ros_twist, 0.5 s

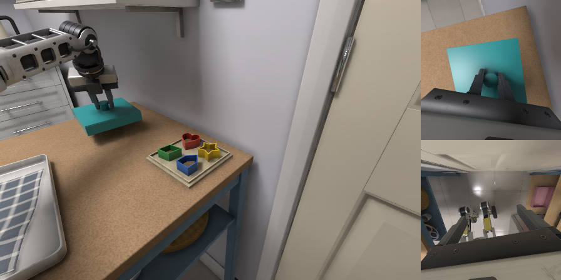R 354 -236 182, 0 0 -100, -2 -100 0, 110. L 503 616 88, 27 29 -92, 72 -69 0, 29. Base. Head 28 31. Camera 119 42 327, 76 40 -52, 47 -88 0

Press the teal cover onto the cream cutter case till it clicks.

right_twist: {linear: {x: 0.000, y: 0.000, z: 0.000}, angular: {x: 0.00, y: 0.00, z: 0.00}}
right_gripper: {position: 0.110}
left_twist: {linear: {x: -0.076, y: -0.202, z: 0.002}, angular: {x: 0.00, y: 0.00, z: 0.09}}
left_gripper: {position: 0.015}
cmd_vel: {linear: {x: 0.000, y: 0.000}, angular: {z: 0.000}}
head: {pan: 0.00, tilt: 0.00}
